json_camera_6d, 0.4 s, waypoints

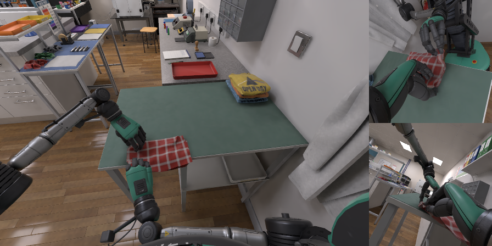R -190 155 531, -42 -16 89, -9 -97 -22, 0, tips 13 40 125, 23 48 125, 2 51 126, -13 47 122, -28 49 109. L -215 94 611, 1 69 72, -86 -37 36, 32, tips 15 -24 124, 21 -70 125, 4 -71 125, -12 -70 122, -28 -72 110. Base. Head -8 45. Camera 1423, 0 -69 -72
{"right": {"position": [-0.190, 0.155, 0.531], "rotation": [-0.904, 0.174, -0.391, -0.091, -0.971, -0.222], "gripper": 0.000, "thumb": [0.013, 0.040, 0.125], "index": [0.023, 0.048, 0.125], "middle": [0.002, 0.051, 0.126], "ring": [-0.013, 0.047, 0.122], "little": [-0.028, 0.049, 0.109]}, "left": {"position": [-0.215, 0.094, 0.611], "rotation": [-0.516, 0.622, -0.589, -0.856, -0.370, 0.360], "gripper": 0.032, "thumb": [0.015, -0.024, 0.124], "index": [0.021, -0.070, 0.125], "middle": [0.004, -0.071, 0.125], "ring": [-0.012, -0.070, 0.122], "little": [-0.028, -0.072, 0.110]}, "base": [0.000, 0.000, 0.000], "head": [-0.140, 0.785]}

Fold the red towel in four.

{"right": {"position": [-0.191, 0.155, 0.532], "rotation": [-0.904, 0.174, -0.391, -0.092, -0.971, -0.221], "gripper": 0.000, "thumb": [0.019, 0.071, 0.111], "index": [0.019, 0.033, 0.118], "middle": [0.005, 0.040, 0.121], "ring": [-0.013, 0.047, 0.122], "little": [-0.028, 0.049, 0.109]}, "left": {"position": [-0.210, 0.098, 0.612], "rotation": [-0.513, 0.623, -0.590, -0.858, -0.372, 0.354], "gripper": 0.021, "thumb": [0.015, -0.029, 0.124], "index": [0.021, -0.065, 0.126], "middle": [0.004, -0.065, 0.126], "ring": [-0.012, -0.063, 0.122], "little": [-0.028, -0.066, 0.110]}, "base": [0.000, 0.000, 0.000], "head": [-0.140, 0.785]}
